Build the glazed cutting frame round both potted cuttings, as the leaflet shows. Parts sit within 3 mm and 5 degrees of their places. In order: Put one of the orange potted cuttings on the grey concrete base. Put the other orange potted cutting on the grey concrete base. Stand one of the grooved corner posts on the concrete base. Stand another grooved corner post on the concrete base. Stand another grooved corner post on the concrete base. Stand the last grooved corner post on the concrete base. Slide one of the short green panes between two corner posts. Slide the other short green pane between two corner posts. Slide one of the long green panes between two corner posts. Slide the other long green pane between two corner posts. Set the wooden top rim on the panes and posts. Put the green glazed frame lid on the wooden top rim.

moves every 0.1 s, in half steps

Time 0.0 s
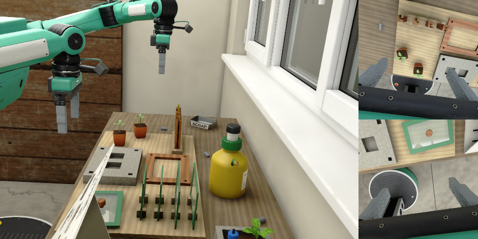C519 R433583474501600500501500400110e369542409 L489566582500600500502500400110e430522653

R499498503 L497498503
B501496500
B502485500
B504470500
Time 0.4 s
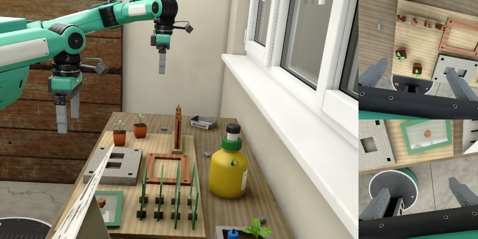C519 R434582472500600499501499400110e369542407 L489565579500600500502500400110e431522651

R498502492 B506456500
B508446499
B509441499
B509441499
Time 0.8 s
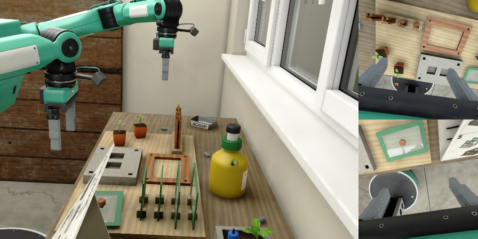C519 R438583447500600500501500400110e372542385 L493566554500600501502501400110e434522629

B508446499
B506455499
B504467500
L496498508 B502482500
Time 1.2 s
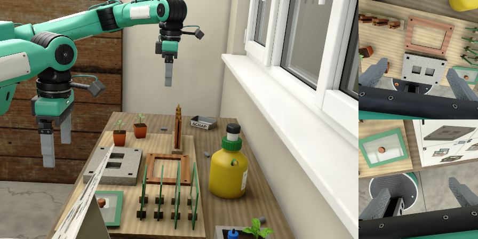C519 R440583429500600500501500400110e376542366 L496565537500600501502501400110e437522610

hold
hold
hold
hold
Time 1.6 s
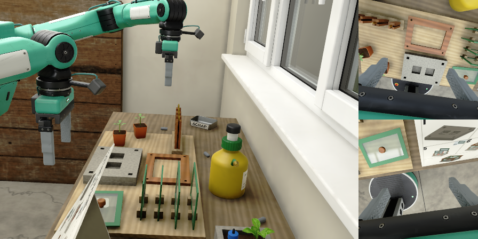C519 R440582431500600500501500400110e376542365 L496566538500600500502500400110e437522609

hold
hold
hold
hold
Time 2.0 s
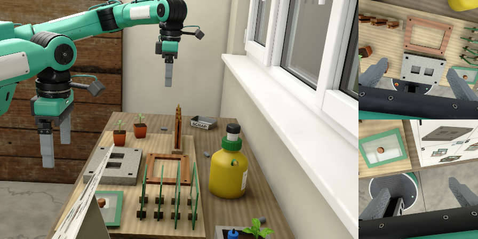C519 R440583429500600500501500400110e375542364 L496566537500600501502501400110e438522608

hold
hold
E502501
E516504
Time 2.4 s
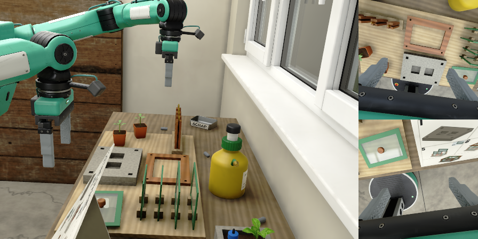C519 R440583430500600500501500400110e375542364 L496566537500600501502501400110e438522608

E537510
E553514
E549513
hold
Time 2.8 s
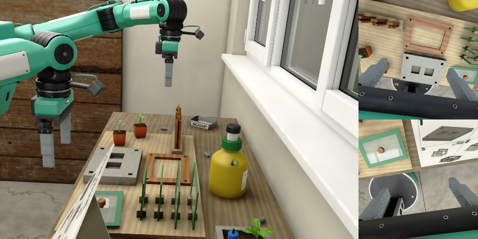C519 R440583430500600500501500400110e375542364 L496566537500600501502501400110e438522608

hold
hold
hold
hold
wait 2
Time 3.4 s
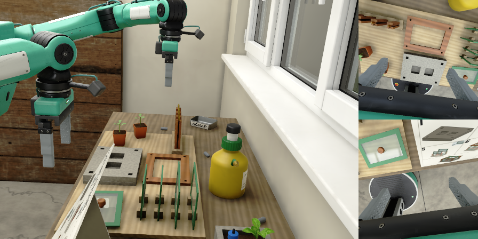C519 R440583430500600500501500400110e375542364 L496566537500600501502501400110e438522608

L483512514500498500465
L466528527
L452544545500498500500
L441554554500496500500
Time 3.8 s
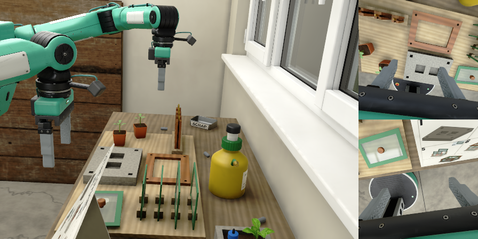C519 R440583430500600500501500400110e375542364 L489573543500600501503501400075e436525617

L435560556500494500500
L433562557e473526575
L435562556498496500500e469522571
L433562557498494500500e466528570
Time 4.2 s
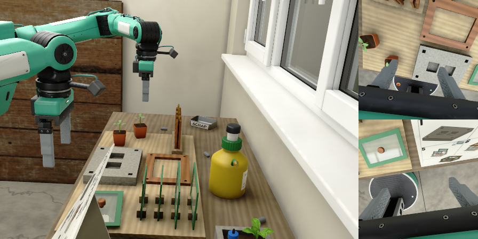C519 R440583430500600500501500400110e375542364 L475586555501600500507500400075e430530633

L433562557500494502500e466532566
L433562557500496502500
L435560554500496500500
L437558554500496500500
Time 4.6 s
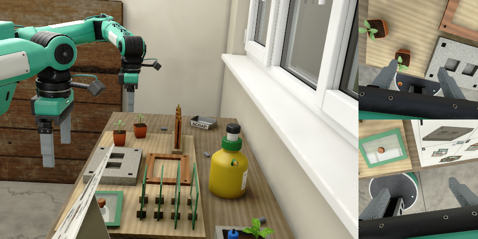C519 R440583430500600500501500400110e375542364 L462599566501600500510500401075e422537648

L446550547500496500500
L455542538500496502500
L466530527
L476520520500498500500
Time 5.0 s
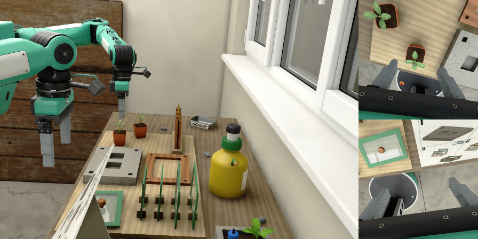C519 R440583430500600500501500400110e375542364 L453608573500600500513500401075e414542656

L487510509
hold
hold
hold
L498498502
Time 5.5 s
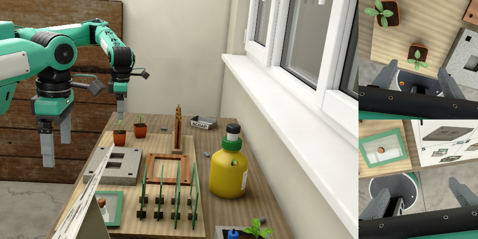C519 R440583430500600500501500400110e375542364 L452609574500600500513500401075e413542657

hold
L496510502500502500491
L494530503e502508500
L494548503500502500500
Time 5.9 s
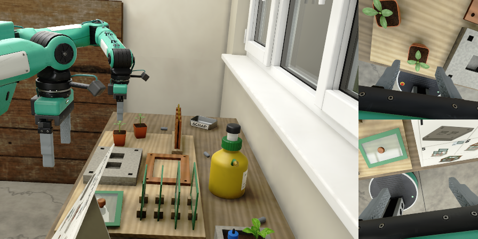C519 R440583430500600500501500400110e375542364 L452612574500600500512500401066e413543658

L496556500
L498560500
L498558502
L498552502
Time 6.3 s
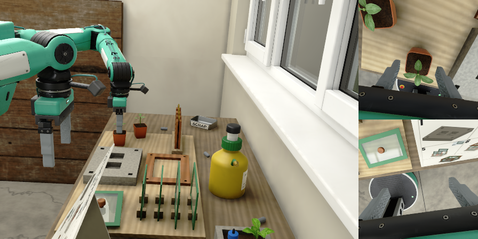C519 R440583430500600500501500400110e375542364 L452624574500600500512500401066e415549657

L498544500
L498530500e507510491
L498516500
L498504502
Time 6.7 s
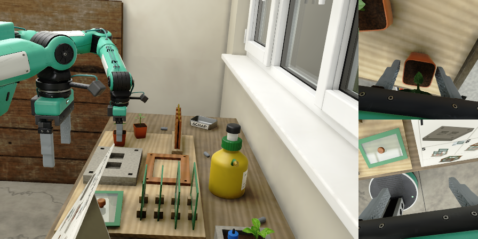C519 R440583430500600500501500400110e375542364 L452631574500600500512500401066e415552656

hold
hold
L498500500500500500482
hold
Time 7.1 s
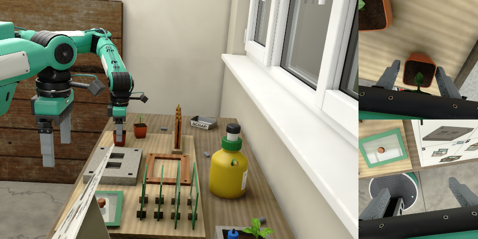C519 R440583430500600500501500400110e376542364 L452632574500600500512500401065e415552656

hold
hold
L498494500
L500472496
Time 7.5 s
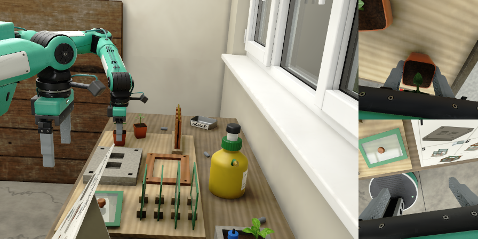C519 R440583430500600500501500400110e376542364 L451631574500600500512501401050e415552656

L499452488
L500446458500504500500
L503454427
L505466407500506500500e561480426
